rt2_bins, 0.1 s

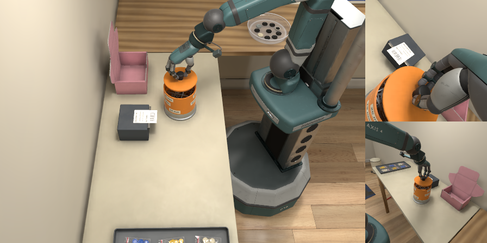R 466 -74 993, 0 0 -100, 98 -21 0, 18, tips 16 30 124, 22 62 125, 4 65 126. Base. Camera 824 740 1904, -25 -54 -80, -92 40 1

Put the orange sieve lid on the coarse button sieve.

0 128 128 128 128 128 128 246 128 128 128 128 128 128 128 128 128 128 128 128
